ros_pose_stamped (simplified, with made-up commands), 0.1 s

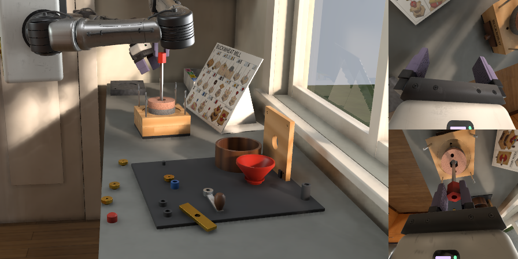R 431 -76 282, 0 1 -100, 100 -8 0, 27. L 464 180 180, 37 -33 -87, -67 -75 0, 94. Base. Camera -89 -1795 563, 34 89 -30, 94 -35 2
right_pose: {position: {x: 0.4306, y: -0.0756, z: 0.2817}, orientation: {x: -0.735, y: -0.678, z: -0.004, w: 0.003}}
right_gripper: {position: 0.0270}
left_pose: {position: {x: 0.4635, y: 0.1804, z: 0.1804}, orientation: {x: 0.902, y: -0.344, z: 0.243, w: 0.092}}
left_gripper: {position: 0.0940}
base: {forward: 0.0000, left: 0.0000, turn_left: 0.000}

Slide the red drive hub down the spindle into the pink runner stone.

right_pose: {position: {x: 0.4305, y: -0.0756, z: 0.2749}, orientation: {x: -0.735, y: -0.678, z: -0.004, w: 0.003}}
right_gripper: {position: 0.0003}
left_pose: {position: {x: 0.4635, y: 0.1804, z: 0.1804}, orientation: {x: 0.902, y: -0.344, z: 0.244, w: 0.092}}
base: {forward: 0.0001, left: -0.0001, turn_left: 0.000}
